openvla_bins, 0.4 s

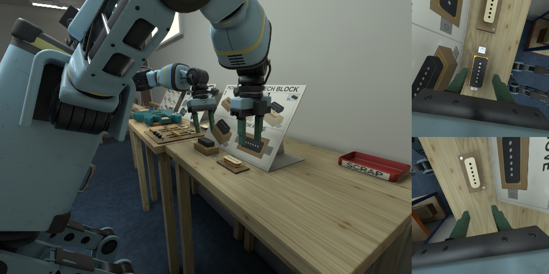R 130 5 565, 4 96 28, 86 -17 47, 50. L -3 -34 783, 15 99 6, -87 16 -46, 57. Base. Camera 285, -3 -96 -28

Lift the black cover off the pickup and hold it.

128 128 128 128 128 128 115 129 133 130 128 126 127 132 128 128 128
